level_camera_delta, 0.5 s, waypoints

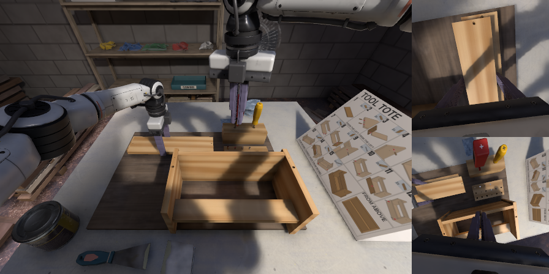R 86 256 352, 8 100 2, 93 -7 -36, 6. L -177 489 478, 0 100 0, 0 0 100, 90. Base. Head 0 43. Camera 529, 0 68 73, 100 0 0

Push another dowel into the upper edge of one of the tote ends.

R460410469512438479494 L500500500500500500490 B500500500 E501500
